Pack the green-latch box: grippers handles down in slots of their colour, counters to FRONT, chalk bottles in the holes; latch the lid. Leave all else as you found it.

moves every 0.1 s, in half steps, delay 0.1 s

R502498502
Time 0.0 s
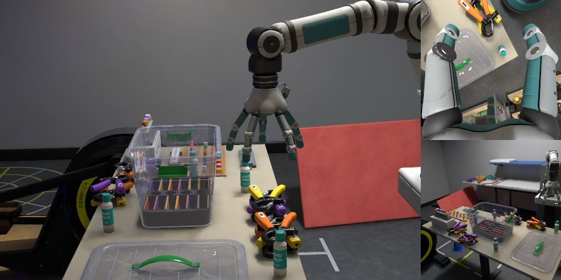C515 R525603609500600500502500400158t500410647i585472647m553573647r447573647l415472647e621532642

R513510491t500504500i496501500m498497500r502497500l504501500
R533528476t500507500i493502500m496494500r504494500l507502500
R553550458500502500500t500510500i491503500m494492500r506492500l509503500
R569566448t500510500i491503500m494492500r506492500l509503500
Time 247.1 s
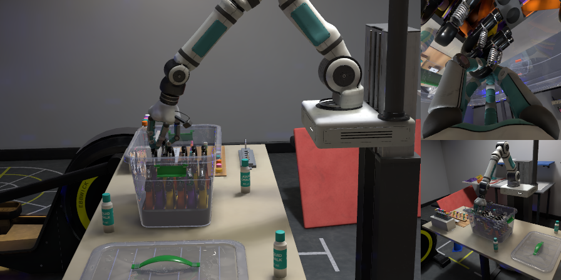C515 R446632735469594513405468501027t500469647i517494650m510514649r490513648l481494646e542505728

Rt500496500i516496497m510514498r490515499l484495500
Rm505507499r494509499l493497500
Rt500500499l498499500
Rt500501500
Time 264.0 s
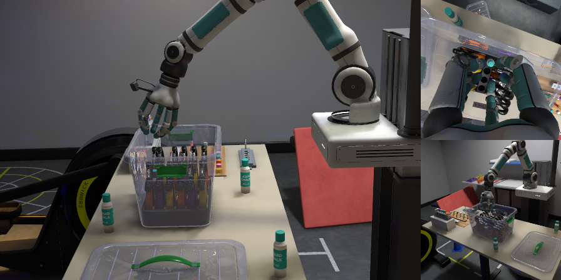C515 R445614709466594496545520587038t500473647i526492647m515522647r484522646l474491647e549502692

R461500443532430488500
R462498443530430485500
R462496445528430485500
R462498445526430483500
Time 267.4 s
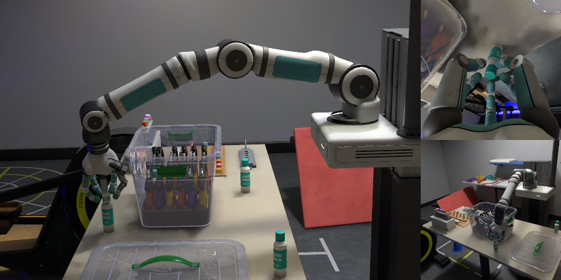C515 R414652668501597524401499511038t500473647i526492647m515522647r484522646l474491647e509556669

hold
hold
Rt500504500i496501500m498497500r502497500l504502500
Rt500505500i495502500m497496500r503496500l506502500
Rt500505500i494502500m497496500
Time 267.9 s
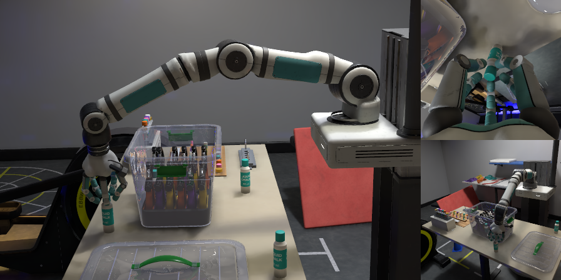C515 R414652668501597524401499511033t500476647i523492647m514520647r486520647l477492647e509556669

Rt500505500i494502499m497496500r503496500l506502499
Rt500505500i494502499m497496500r503496500l506502499
Rt500505500i495502500m497496500r503496500l506502500
Rt500505500i498501500m497495500r503496500l501500500
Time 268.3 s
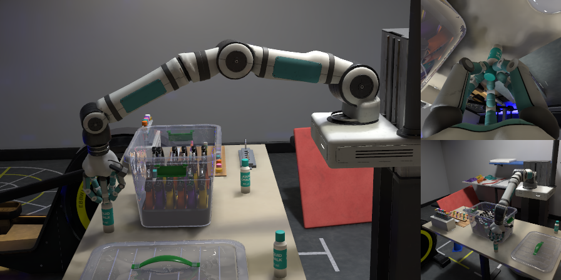C515 R414652668501597524401499511022t500482647i518495647m511516647r489516647l482495647e509556669

Rt500501500i500499500m497495500r503495500
Rt500503498i495501497m498496497r503496497l506502496
Rt500507496i489503494m494492494r506492494l513504494
Rt500512493i484506491m491489491r509489491l517506491
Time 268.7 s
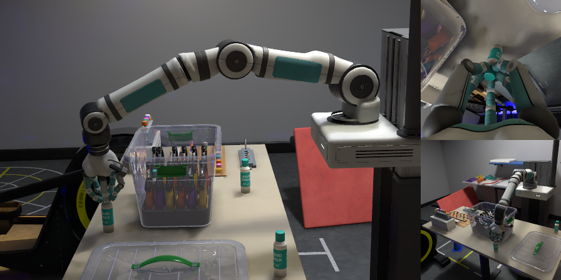C515 R414652668501597524401499511018t500483647i517495646m510514647r490514646l484495647e509556669

Ri484505491m491488491r508488492
R504484502l516505491
R504458502
R502426502498500502500
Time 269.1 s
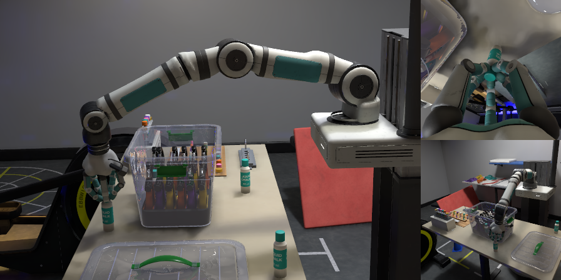C515 R415649668501597524401499511017t500483646i516495646m510514646r490514646l484495647e509554669

R502398502493500505500
R504382502491500507500
R504376502491498507500
R504376502491498505500
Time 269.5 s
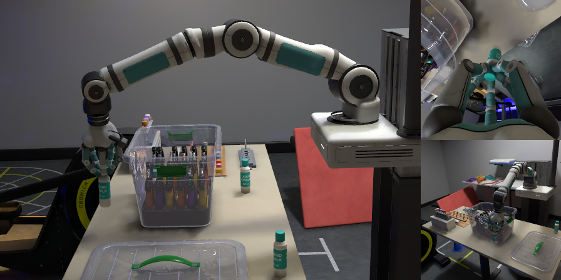C515 R415626668497598519401495510017t500483646i516495646m510514646r490514646l484495647e515539671

R504376502491500505500
R507376505491504507500
R515376512491510509500
R530382522489520507500
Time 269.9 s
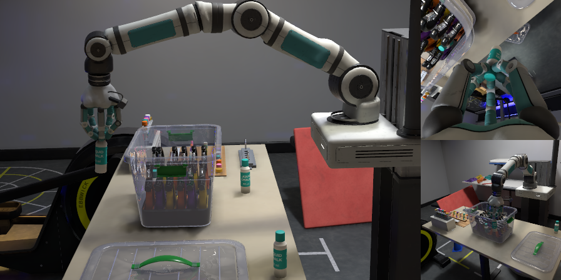C515 R416596669491599512402490516017t500483646i516495646m510514646r490514646l484495647e522526674

R548392534487534505500
R567412546488548503500
R580434556490560501500
R589458561490568499500
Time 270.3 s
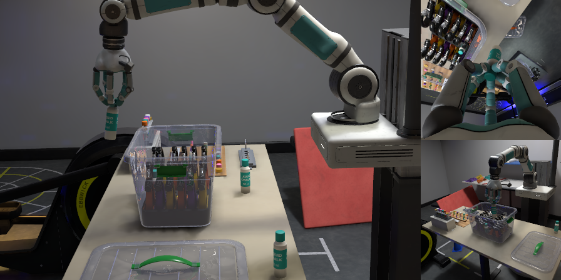C515 R428581678492599507412490546017t500483646i516495646m510514646r490514646l484495647e535511679

R591478563492570497500
R591494563495570495500
R591504561497570494500
R591512563497570492500
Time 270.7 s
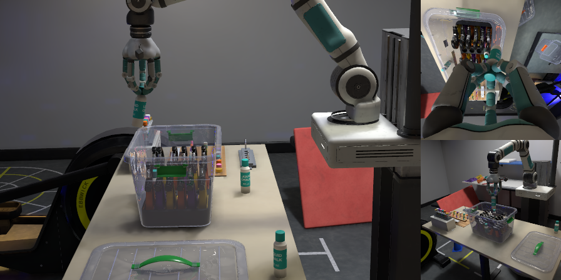C515 R450579692499600505452495588017t500483646i516495646m510514646r490514646l484495647e550501684

R591524563495572489500
R589538563496570485500
R587552561496568483500
R582564556498564480500
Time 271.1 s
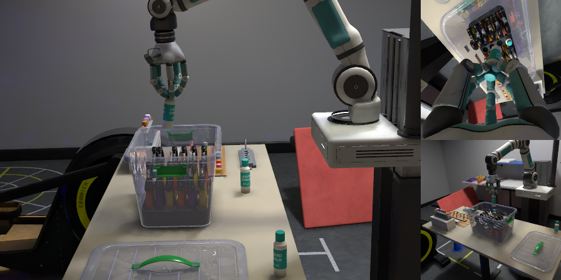C515 R467587704508600500495500600017t500483646i516495646m510514646r490514646l484495647e558497688

R574572551499558478500i484504492l516504492
R561568542498546480500
R545554532500532484500
R528534517499520490500
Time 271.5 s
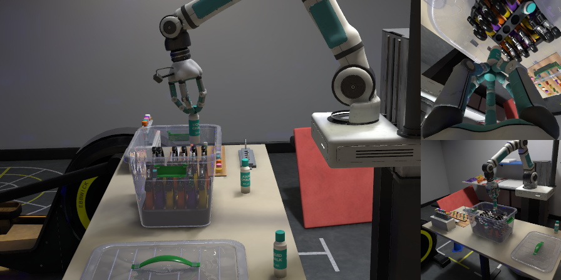C515 R480601713522597494530499595017t500483646i516495647m510514646r490513646l484495647e556498693

R511514507
hold
hold
hold
R502498500
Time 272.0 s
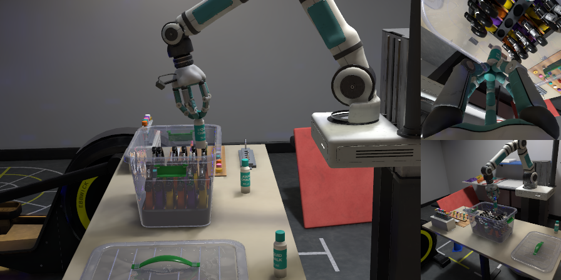C515 R481603714523597493534499594017t500483646i516495647m510514646r490513646l484495647e555499693

hold
hold
R502498500
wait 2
R502524500500500502500
R504550500497500506500
R504568502
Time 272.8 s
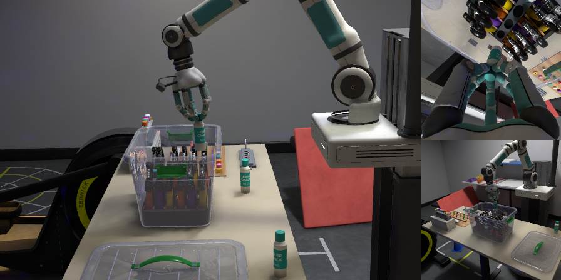C515 R481609713522597492533500594017t500483646i516495647m510514646r490513646l484495647e554499694

R504572502500500504500
R502576500
R502576500
R502570500i484503491m493488492l516504491
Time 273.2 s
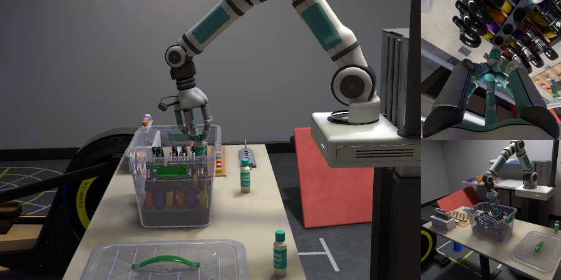C515 R481625714520598492533501594017t500483646i516495647m510514646r490513646l484495647e547503696

R502562500
R502550500
R502540500
R502522500
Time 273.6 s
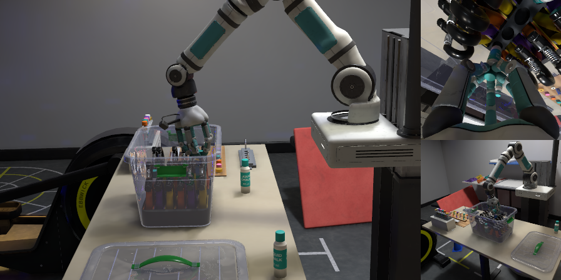C515 R481638714520598492533501594017t500483646i516495647m510513646r490514646l484495647e542508698

hold
hold
hold
R502506502
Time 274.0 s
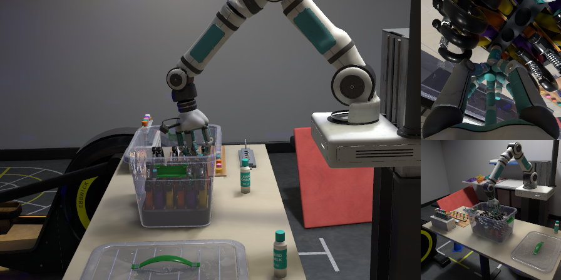C515 R481638714520598492533501594017t500483646i516495647m510513646r490514646l484495647e541508698

R502514502
R502518500498500502500
R502518500
R504518500
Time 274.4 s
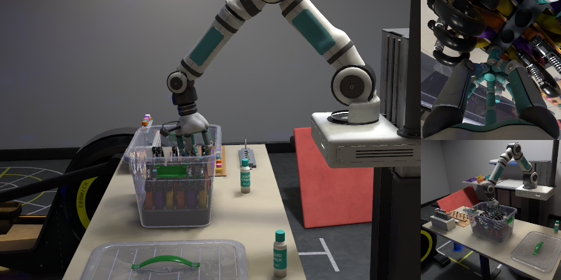C515 R481642714519598491533502594017t500483646i516495647m510513646r490514646l484495647e539509699

R502516500
R502510500
hold
hold
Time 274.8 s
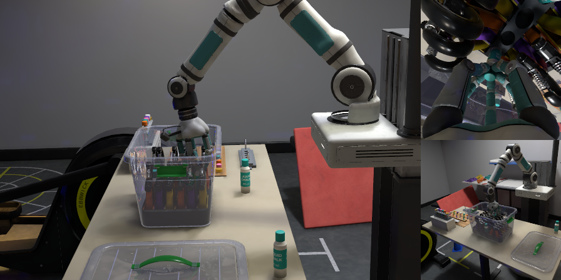C515 R481644714519598491533502594017t500483646i516495647m510513646r490514646l484495647e538511699

hold
Rt500505498i491502496m496494497r504494497l509502496
Rt500499500i499500500m500499500r500499500l501500500
Ri501500500m500501500r500501500l499500500
Rm500500499r500501499
Rt500500499i500500499m500501499r500501499l500500499
Rt500499499i501500499m501501499r499501499l499500499
Rt500495500i505498500m503504500r497504500l495498500
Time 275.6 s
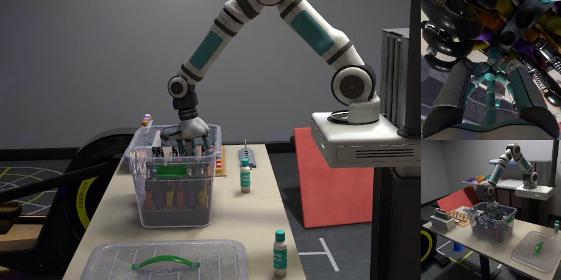C515 R481644714519598491533502594022t500481646i518494647m511515646r489516646l482494647e538511699

Rt500495500i506498499m503504500l494498499
Ri504498500l496498500
Ri502499500l498499500
hold
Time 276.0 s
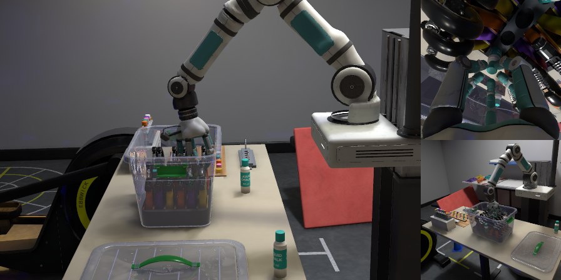C515 R481644714519598491533502594031t500476646i523492646m514519646r487519646l477492646e538511699

hold
hold
hold
hold
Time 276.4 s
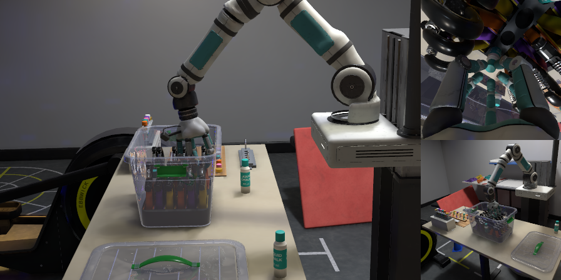C515 R481644714519598491533502594031t500476646i523492646m514519646r486519646l477492647e538511699

hold
hold
hold
hold
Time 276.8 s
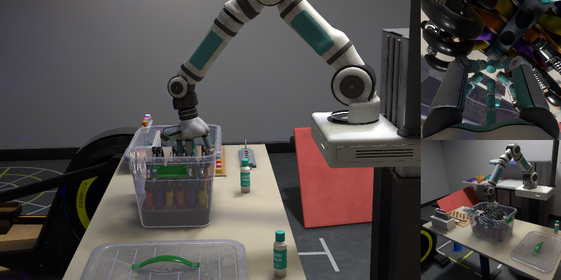C515 R481644714519598491533502594031t500476646i523492646m514519646r486519646l477492647e538511699

hold
hold
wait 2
R502474500t500497500i503499500m502503500r498503500l497499500
R502446500
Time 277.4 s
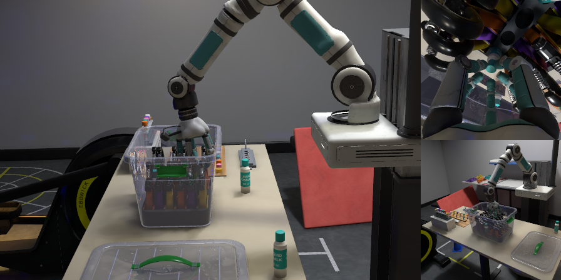C515 R482644714520598491533502594032t500476646i523492646m514519646r486519646l477492647e539510699

R502424500
R502412500l499500500
R502396498
R505388491500496500500
